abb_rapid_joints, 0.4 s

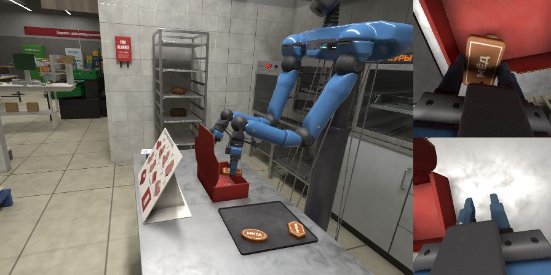R joints -8 10 97 -3 -78 6, 598 -154 921, 49 2 -87, 3 -100 0, 28. L joints -10 19 89 1 -104 -10, 555 131 919, 6 -2 -100, -34 -94 0, 57. Torso joints 747. Base. Camera 974 1094 1398, -27 -92 -30, -96 27 4
T_ROB_R: MoveAbsJ [-8.0,9.9,97.0,-3.1,-78.0,6.2], vmax, fine, tool0;
T_ROB_R: g_MoveTo 28.3;
T_ROB_L: MoveAbsJ [-9.9,19.1,88.8,0.6,-104.1,-10.0], vmax, fine, tool0;
T_ROB_L: g_MoveTo 57.5;
Set_torso [746.6];
Set_base [0.0,0.0,0.0];

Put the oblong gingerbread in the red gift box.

T_ROB_R: MoveAbsJ [-8.0,9.9,97.0,-3.0,-78.0,6.1], vmax, fine, tool0;
T_ROB_L: MoveAbsJ [-18.2,26.9,76.8,-1.1,-99.9,14.3], vmax, fine, tool0;
T_ROB_L: g_MoveTo 51.1;
Set_base [0.1,0.0,0.0];
